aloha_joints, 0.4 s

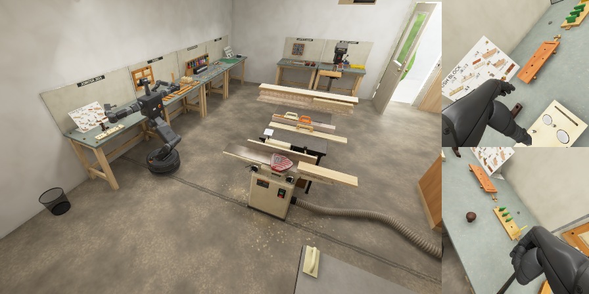R joints 80 104 -69 117 107 -62 -16, 337 -431 1067, 0 0 -100, 88 47 0, 0, tips 21 44 80, 17 48 125, 6 44 75, -10 40 67, -22 38 60. L joints 68 86 -61 120 83 -60 15, 408 348 1026, -1 0 -100, -94 35 0, 96, tips 15 12 123, 21 -105 124, 4 -106 125, -13 -107 122, -28 -104 102. Torso joints 319. Base. Camera -1996 1817 2289, 37 -71 -59, -89 -45 -1
[1.182, 1.507, -1.069, 2.099, 1.443, -1.039, 0.262, 1.00, 0.015, 0.012, 0.123, 0.021, -0.105, 0.124, 0.004, -0.106, 0.125, -0.013, -0.107, 0.122, -0.028, -0.104, 0.102, 1.394, 1.817, -1.201, 2.039, 1.870, -1.082, -0.287, 0.00, 0.021, 0.044, 0.080, 0.017, 0.048, 0.125, 0.006, 0.044, 0.075, -0.010, 0.040, 0.067, -0.022, 0.038, 0.060, 0.319, 0.000, 0.000, 0.000]

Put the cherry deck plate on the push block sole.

[1.177, 1.162, -1.121, 2.028, 1.080, -1.164, 0.639, 1.00, 0.015, 0.012, 0.124, 0.021, -0.105, 0.124, 0.004, -0.107, 0.125, -0.013, -0.107, 0.122, -0.028, -0.104, 0.102, 1.394, 1.817, -1.202, 2.039, 1.870, -1.082, -0.288, 0.00, 0.021, 0.044, 0.080, 0.018, 0.049, 0.125, 0.006, 0.044, 0.075, -0.010, 0.040, 0.067, -0.022, 0.038, 0.060, 0.320, 0.000, 0.000, 0.000]
